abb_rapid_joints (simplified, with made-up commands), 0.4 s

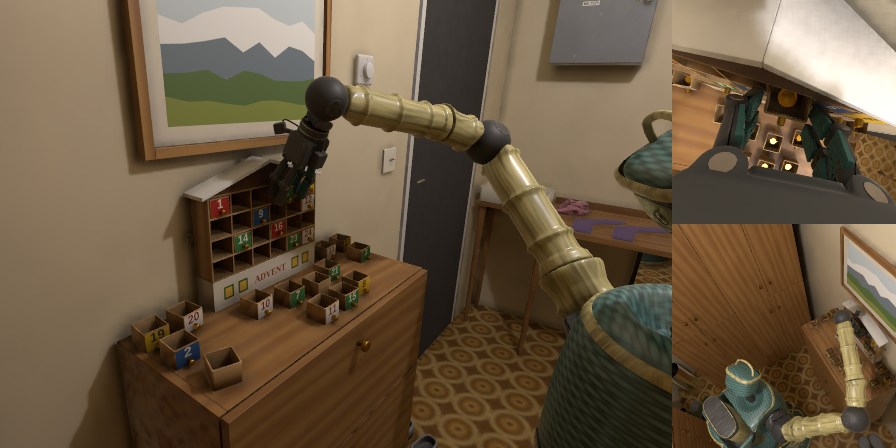R joints 143 37 66 93 -74 -88 66, 765 -192 242, 43 -13 -89, -28 -96 0, 61. Torso joints 385. Camera 368 634 468, 30 -90 -32, -94 -33 3
MoveAbsJ [142.5,37.2,66.4,93.5,-74.2,-88.2,65.7], v10, fine, tool0;
g_MoveTo 61.0;
Set_torso [385.4];

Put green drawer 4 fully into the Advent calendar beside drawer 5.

MoveAbsJ [143.6,38.3,66.8,98.1,-76.1,-87.5,69.1], v60, fine, tool0;
